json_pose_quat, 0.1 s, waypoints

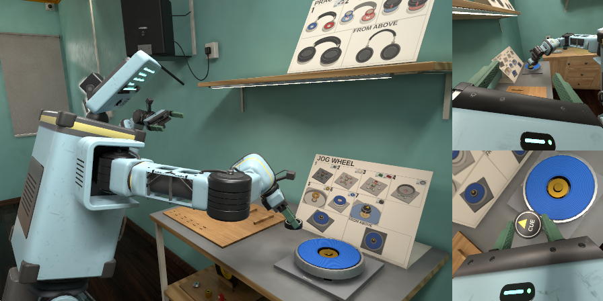R 517 -453 118, 43 -37 -82, -65 -76 0, 56. L 408 103 418, 19 -98 -7, -92 -15 -36, 110. Base. Camera -220 -1069 538, 60 78 -19, 78 -62 -5
{"right": {"position": [0.517, -0.453, 0.118], "rotation": [0.105, 0.896, -0.330, 0.279], "gripper": 0.056}, "left": {"position": [0.408, 0.103, 0.418], "rotation": [0.332, 0.468, -0.561, 0.597], "gripper": 0.110}, "base": [0.000, 0.000, 0.000]}

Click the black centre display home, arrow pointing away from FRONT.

{"right": {"position": [0.516, -0.476, 0.115], "rotation": [0.119, 0.879, -0.372, 0.274], "gripper": 0.046}, "left": {"rotation": [0.332, 0.469, -0.561, 0.596]}}
